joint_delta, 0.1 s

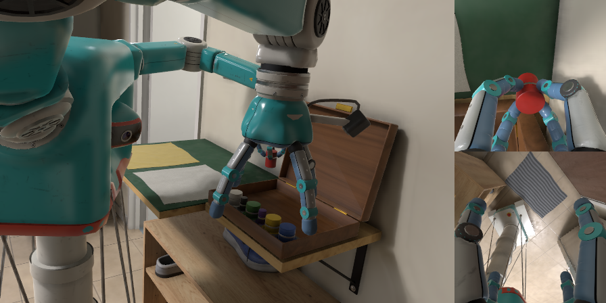R joints 122 91 -107 126 -65 82 25, 342 -332 240, -1 -1 -100, -90 -43 1, 126, tips 0 -73 123, 72 0 123, 0 72 123, -72 0 123. L joints 80 67 -82 93 -92 76 114, 521 346 94, 12 7 -99, 32 94 11, 28, tips 0 20 123, 21 0 123, 0 -22 123, -21 0 123. Torso joints 481. Base. Camera 226 -760 427, 14 95 -29, 99 -12 8

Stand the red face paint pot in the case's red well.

L534513515572515541572485t500489495i484500493m500515493r515500494 B500500500
